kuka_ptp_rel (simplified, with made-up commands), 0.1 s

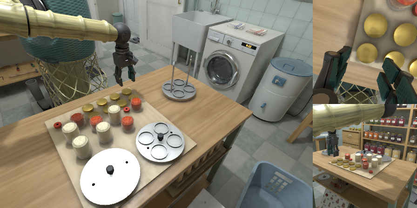R joints 108 40 67 119 97 73 -89, 631 -95 90, 0 1 -100, -28 -96 -1, 61. Torso joints 629. Base. Camera 1171 -624 565, -41 64 -65, 82 57 3

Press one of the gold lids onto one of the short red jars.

PTP_REL {A1 -0.02, A2 0.08, A3 -0.04, A4 0.01, A5 -0.03, A6 -0.04, A7 -0.06}
